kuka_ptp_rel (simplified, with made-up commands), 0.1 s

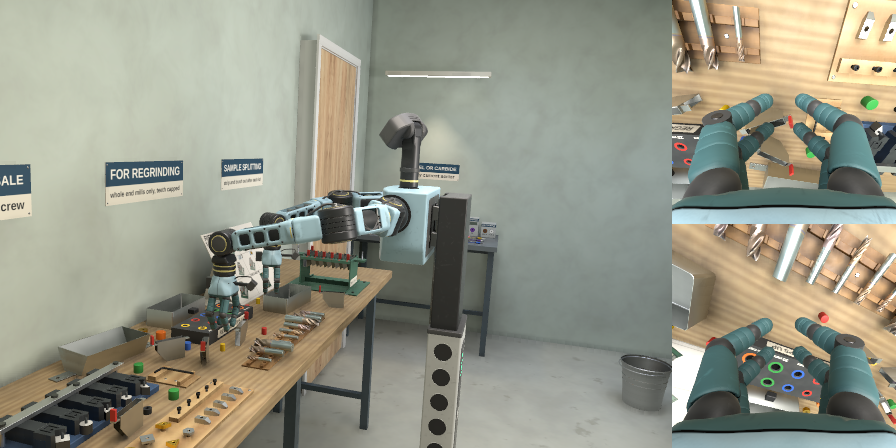R joints 88 -20 -103 46 -82 80 131, 471 143 133, 0 -1 -100, -42 91 0, 22, tips 18 -19 131, 19 19 131, -19 19 131, -19 -19 131. L joints 108 82 -122 82 -86 77 93, 433 540 134, 0 0 -100, -8 100 0, 22, tips 19 19 131, 19 -19 131, -19 -19 131, -19 19 131. Torso joints 780. Base. Camera -265 1841 623, 29 -95 -14, -95 -30 5

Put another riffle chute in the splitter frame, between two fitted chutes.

R: PTP_REL {A1 -0.04, A2 -0.16, A3 -0.01, A4 -0.25, A5 0.00, A6 0.04, A7 -0.09}
R: GRIP(22.2)
L: PTP_REL {A1 -0.05, A2 -0.05, A3 -0.02, A4 -0.14, A5 0.08, A6 -0.05, A7 -0.11}
SET_base({forward 2.0, left 26.9, turn_left -0.03})
